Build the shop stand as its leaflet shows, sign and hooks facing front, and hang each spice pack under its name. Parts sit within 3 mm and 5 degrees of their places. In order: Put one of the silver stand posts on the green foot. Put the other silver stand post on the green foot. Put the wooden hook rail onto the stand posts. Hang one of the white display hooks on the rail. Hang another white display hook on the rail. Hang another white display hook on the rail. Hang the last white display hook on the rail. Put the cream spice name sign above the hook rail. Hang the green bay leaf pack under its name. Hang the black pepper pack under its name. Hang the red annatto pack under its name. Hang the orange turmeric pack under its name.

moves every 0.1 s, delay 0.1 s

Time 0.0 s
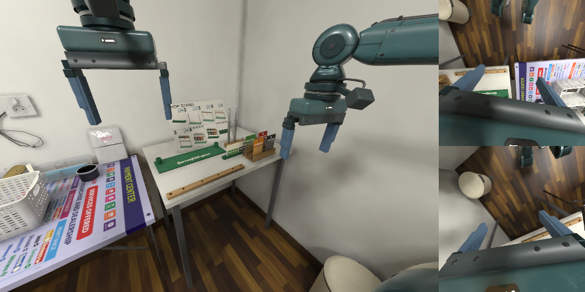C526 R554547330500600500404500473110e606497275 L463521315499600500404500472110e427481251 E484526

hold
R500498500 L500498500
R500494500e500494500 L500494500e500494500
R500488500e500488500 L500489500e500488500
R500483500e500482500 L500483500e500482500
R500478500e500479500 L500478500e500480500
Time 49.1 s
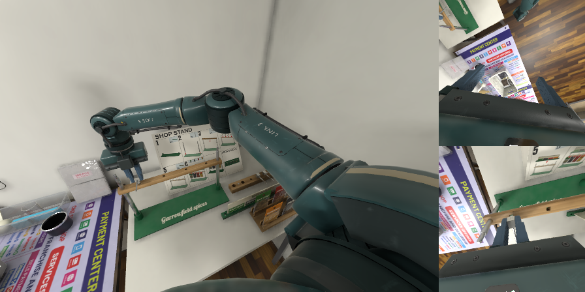C535 R432600337502600501591498542015e505534330 L392517245499600500480499402110e393497179 E465535

R500510499
R501507499
hold
hold
hold
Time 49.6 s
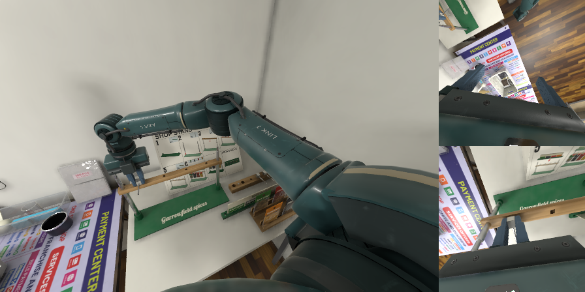C535 R432604337502600501591498542015e505536330 L392517245499600500480499402110e393497179 E465535

R500501500499501500515
hold
R500500501500500500500
hold
hold
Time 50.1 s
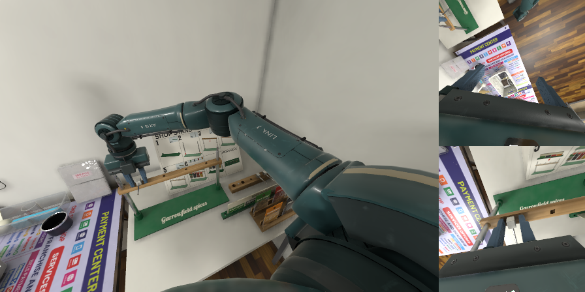C535 R432604337502600501591498541030e505537330 L392517245499600500480499402110e393497179 E465535

hold
R500488500
R502476500e504485500
R512470501e512478504
R524474503e526481510
R539482506e540485516
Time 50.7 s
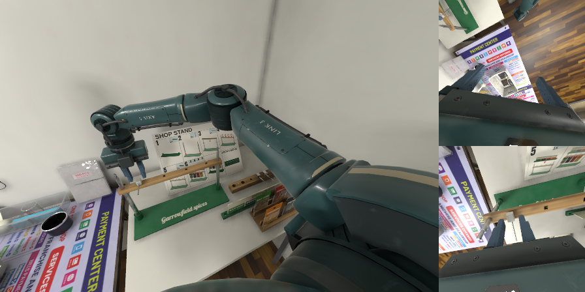C535 R434597337502600501591498542030e507531331 L392517245499600500480499402110e393497179 E465535

R550491509
R555500510
R555506511
R555510512
R555512513
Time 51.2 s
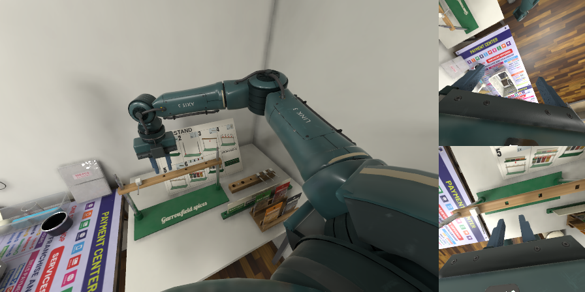C535 R458593341501600501591498541030e532527339 L392517245499600500480499402110e393497179 E465535

R554514513
R552516514
R551518515e548507496
R551519517
R551519518
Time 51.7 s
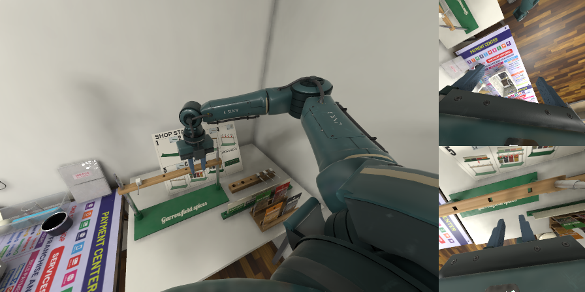C535 R486600348501600500591499541030e558531340 L392517245499600500480499402110e393497179 E465535

R550521518
R548521519
R548523520
R547524522
R546524523
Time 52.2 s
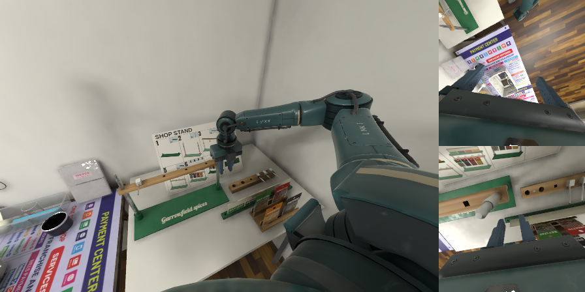C535 R512611357502600500591499542030e580538334 L392517245499600500480499402110e393497179 E465535

R545525524e522508487
R544526525e517505489
R542526526
R542526527
R541527527
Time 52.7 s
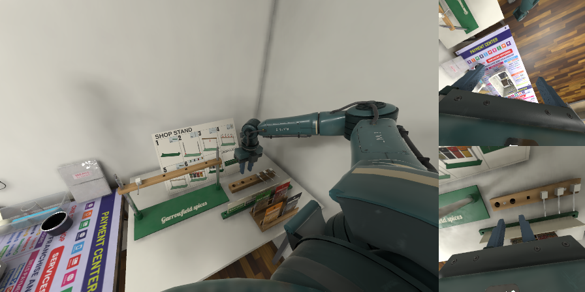C535 R535624369502600499591499542030e590542328 L392517245499600500480499402110e393497179 E465535

R538526526
R531522522
R523516517
R512508509
hold
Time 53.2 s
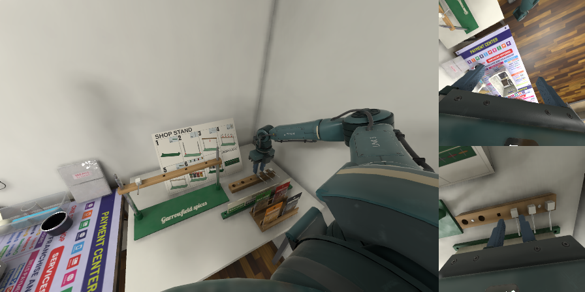C535 R553636381502600499591499542030e591546327 L392517245499600500480499402110e393497179 E465535

R500500500
hold
R500502500
R499510500
R498519499
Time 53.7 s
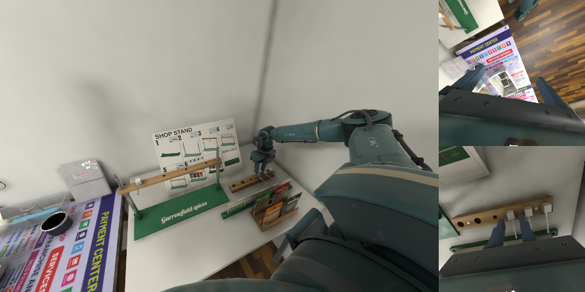C535 R554637381502600499591499542030e591546328 L392517245499600500480499402110e393497179 E465535

R498522499
R499519500
R500511500
hold
hold
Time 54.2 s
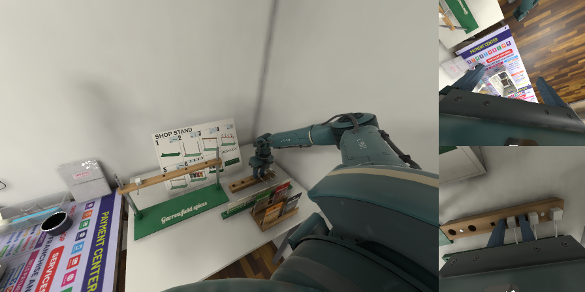C535 R554646381502600499591499542030e587549330 L392517245499600500480499402110e393497179 E465535

R500499500500500500470
hold
hold
hold
hold
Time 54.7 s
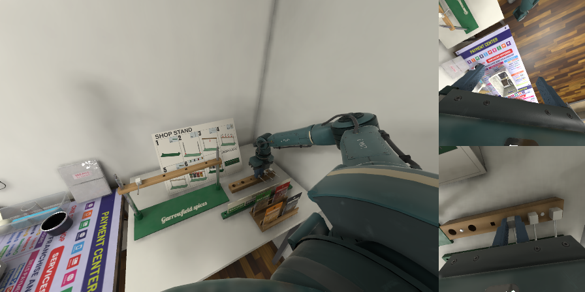C535 R554645381502600499591499542015e587549330 L392517245499600500480499402110e393497179 E465535

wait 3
R500487500
R499473499
R496461496
R492458491e514487491
R483456485e511488491
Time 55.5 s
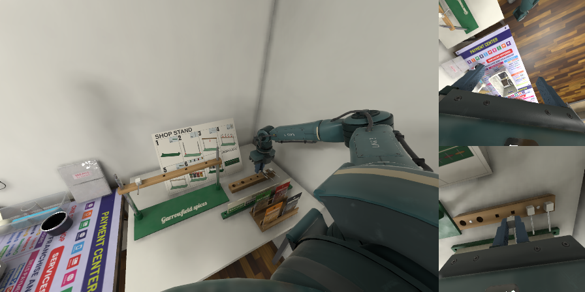C535 R552634380502600499591499542015e591546327 L392517245499600500480499402110e393497179 E465535

R474457479e507489494 Le500499499
R466460477
R461464477
R457468478
R455471479
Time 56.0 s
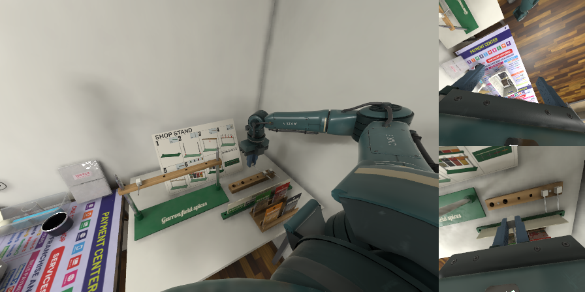C535 R537614370502600500591498542015e594541325 L392518245499600500480499402110e393497179 E465535

R453473479
R451476480e470485517
R449479481
R448480482
R447482483
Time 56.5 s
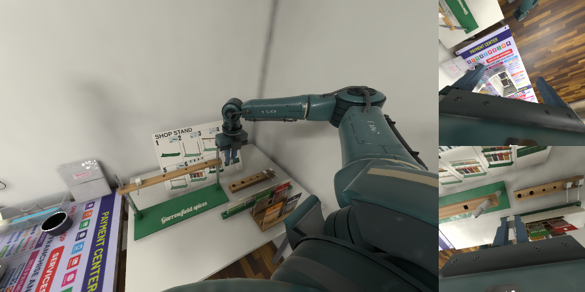C535 R511601360502600500591498542015e581534333 L392517245499600500480499402110e393497179 E465535

R447485484
R446488484e454486511
R445489485
R445490486
R444493487
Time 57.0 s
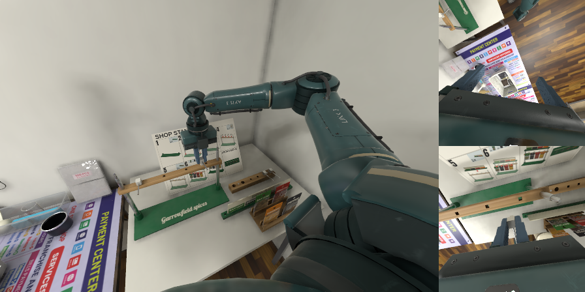C535 R483593352502600500591498541015e558528339 L392517245499600500480499402110e393497179 E465535

R444496488
R444499489
R450503490
R459508492
R476514496
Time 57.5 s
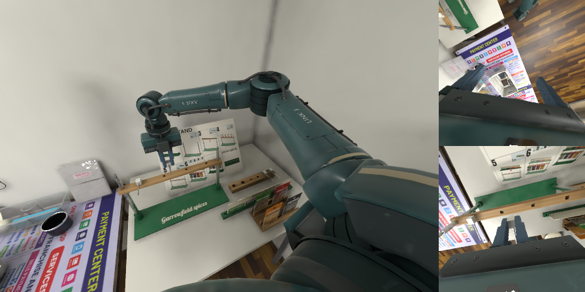C535 R456593347502600500591498541015e531528339 L392517245499600500480499402110e393497179 E465535

R490517499
R498512500
hold
hold
R501504499
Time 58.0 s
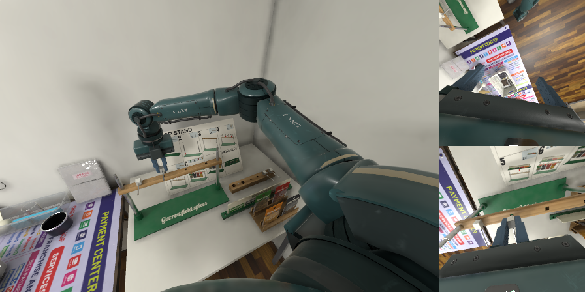C535 R451598346502600501591498541015e524531338 L392517245499600500480499402110e393497179 E465535

R501508499
R500511499
R500510500
R500511500
R500510500
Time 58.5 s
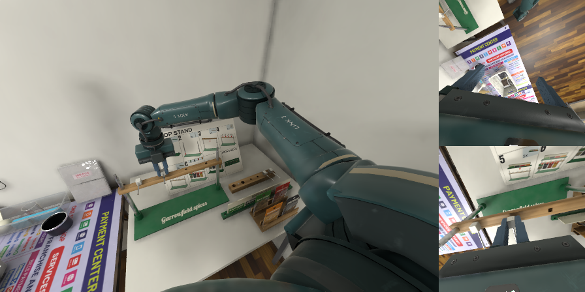C535 R451602346502600501591498542015e524533338 L392517245499600500480499402110e393497179 E465535

R500506499
R500502500
hold
hold
hold
R500501500500500500515
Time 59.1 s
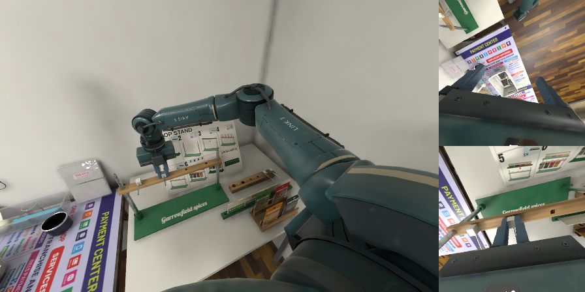C535 R451604346502600501591498542015e523534338 L392517245499600500480499402110e393497179 E465535

hold
hold
hold
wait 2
R500487500
R502475500
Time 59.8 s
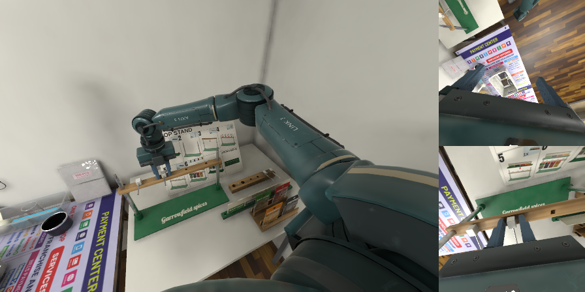C535 R451604346502600501591498542030e523534338 L392517245499600500480499402110e393497179 E465535

R513469500
R526473500e527482503
R541481503e541486505
R551491506e550493505
R556500508e555499503
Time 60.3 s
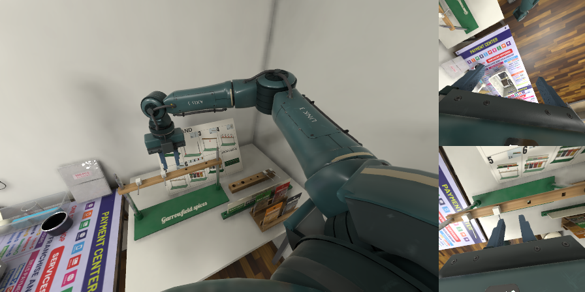C535 R464592346502600501591498541030e534527339 L392517245499600500480499402110e393497179 E465535

R556506510e554503500
R554511512e551506497
R553515514
R552518516
R551520518
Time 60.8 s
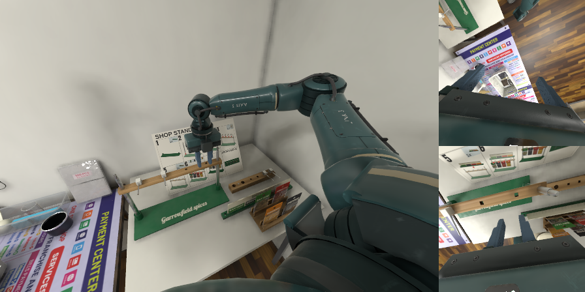C535 R492596352501600500591499541030e562529339 L392517245499600500480499402110e393497179 E465535

R550521519
R549522520
R548524521
R547525521
R546526522
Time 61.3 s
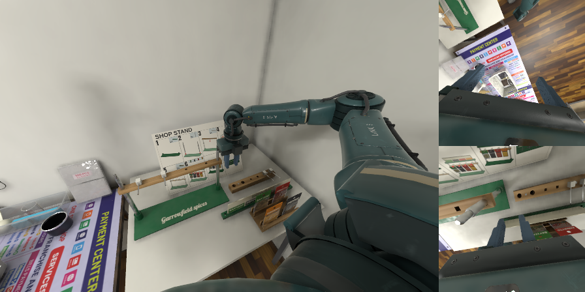C535 R518608361502600499591499542030e582537332 L392517245499600500480499402110e393497179 E465535

R545526523e519508488
R544527524e514507491
R543527525500499500500e510506493
R543529525
R543529525500500500500
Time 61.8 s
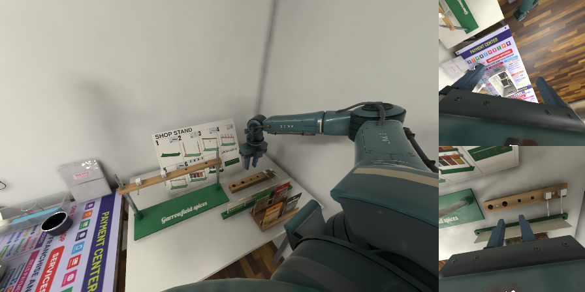C535 R541622373502600498590499543030e592541327 L392517245499600500480499402110e393497179 E465535

R542529525
R539527524
R532523520
R524517515
R513509508
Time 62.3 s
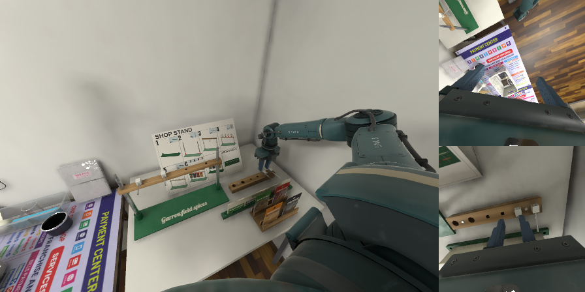C535 R561635384502600498591499542030e592546327 L392517245499600500480499402110e393497179 E465535

R504502503
hold
hold
hold
hold
R501511499
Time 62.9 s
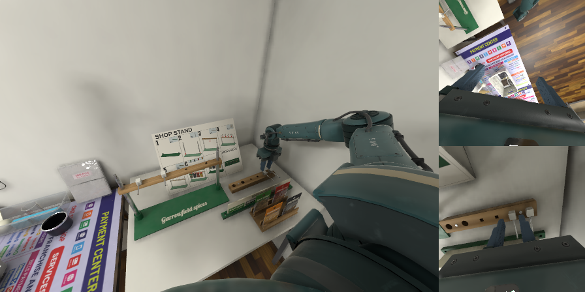C535 R563637386502600498591499542030e591546327 L392517245499600500480499402110e393497179 E465535

R501521499
R501524499500501500500
R500518500
R500510499
hold
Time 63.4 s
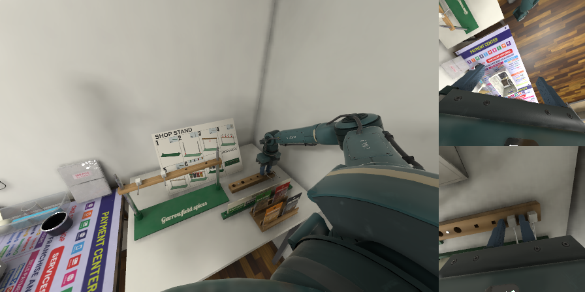C535 R563645385502600498591499542030e588549329 L392517245499600500480499402110e393497179 E465535

hold
R501500500500500500470
hold
hold
hold
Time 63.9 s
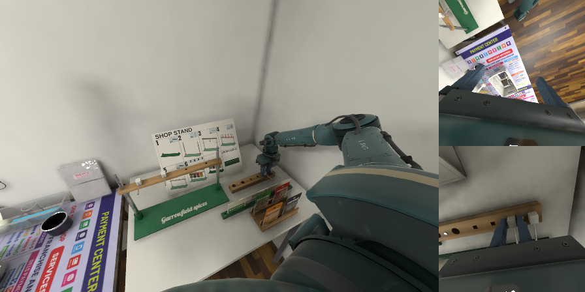C535 R563646385502600499591499542018e588549329 L392517245499600500480499402110e393497179 E465535

hold
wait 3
R500488500
R499476500
R497469498
R493470495
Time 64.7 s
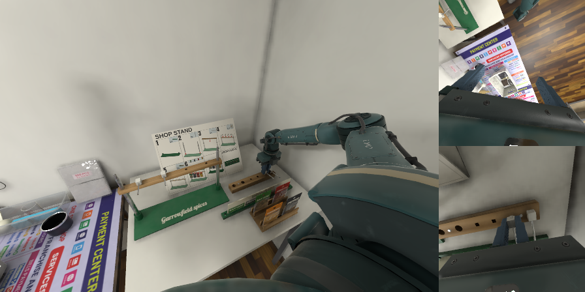C535 R563641385502600499591499542015e590548328 L392517245499600500480499402110e393497179 E465535

R484468489
R475465483
R468463480
R465464478e501490498
R463466478
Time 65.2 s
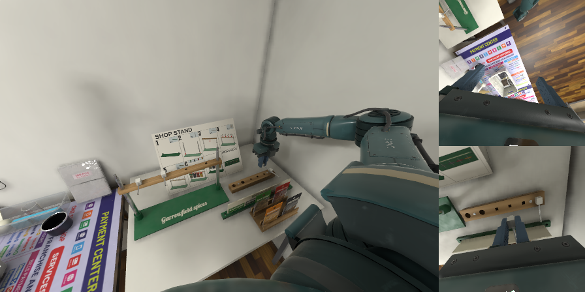C535 R553624379502600499591499542015e596544324 L392517245499600500480499402110e393497179 E465535

R461468478
R460469479
R458469479
R457471479499499500500e480486513
R456473480
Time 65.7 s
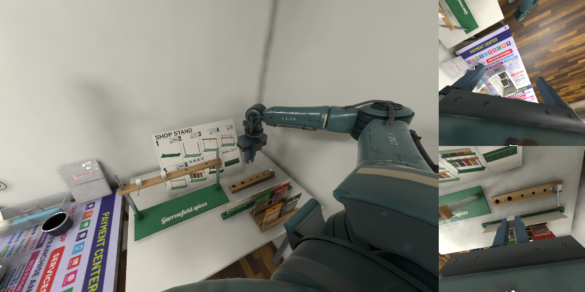C535 R533608368502600499591499541015e592540326 L392518245499600500480499402110e393498179 E465535

R455475482
R454477482
R452479483
R451481484
R449484486
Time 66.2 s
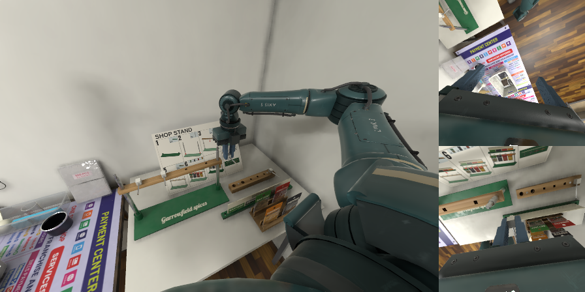C535 R509594359502600499591498542015e578532334 L392517245499600500480499402110e393497179 E465535

R448488488
R446494491e451487509
R447500494e449492507
R451508498
R459517500
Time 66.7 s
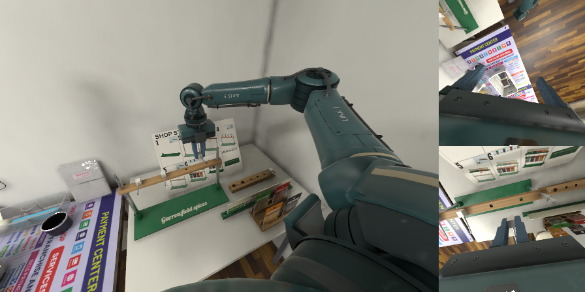C535 R482589354502600499591498542015e554526339 L392517245499600500480499402110e393497179 E465535

R475522502
R489522502501501500500
R498514501
hold
hold
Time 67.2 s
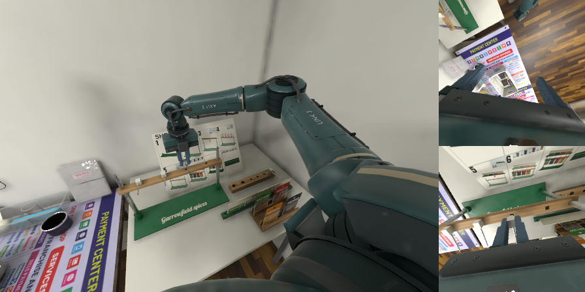C535 R470598354503600500591498541015e542530341 L392517245499600500480499402110e393497179 E465535

hold
R501503500
R501507499
R501510499
R501510500
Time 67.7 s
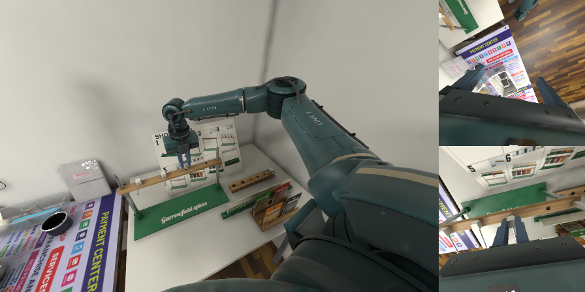C535 R471600354502600500591498541015e542531341 L392517245499600500480499402110e393497179 E465535

R501511500
R500510500
R500506500
R500502500
hold
